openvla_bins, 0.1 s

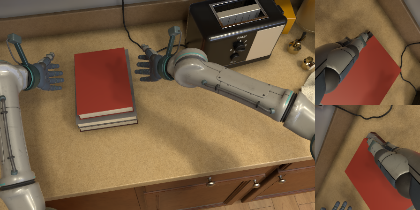R -93 -125 831, -99 -6 16, 17 -12 98, 26, tips 56 104 74, 27 140 92, 5 149 98, -18 135 101, -40 120 81. L -233 -110 834, 85 -20 49, 51 1 -86, 25, tips 56 -104 75, 26 -140 92, 4 -148 99, -18 -138 97, -40 -119 82. Camera 888, 0 -49 -87

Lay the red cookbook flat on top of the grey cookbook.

129 131 118 128 128 128 72 128 128 128 128 128 128 128 128 128 128 128 128 128 128 128 129 131 117 128 128 128 71 128 128 128 128 128 128 128 128 128 128 128 128 128 128 128
